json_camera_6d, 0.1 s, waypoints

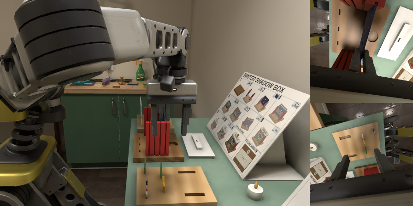R 35 66 552, -2 96 28, -100 0 -7, 60. L 31 53 805, -2 96 28, 100 0 8, 8. Base. Camera 409, 2 -96 -29
{"right": {"position": [0.035, 0.066, 0.552], "rotation": [0.068, 0.283, -0.957, -0.997, -0.002, -0.072], "gripper": 0.060}, "left": {"position": [0.031, 0.053, 0.805], "rotation": [-0.074, -0.285, 0.956, 0.997, -0.003, 0.076], "gripper": 0.008}, "base": [0.000, 0.000, 0.000]}

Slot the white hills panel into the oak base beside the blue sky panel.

{"right": {"position": [0.034, 0.066, 0.553], "rotation": [0.072, 0.285, -0.956, -0.997, -0.004, -0.077], "gripper": 0.060}, "left": {"position": [0.029, 0.026, 0.802], "rotation": [-0.068, -0.290, 0.954, 0.997, 0.006, 0.073], "gripper": 0.008}, "base": [-0.001, 0.000, 0.000]}
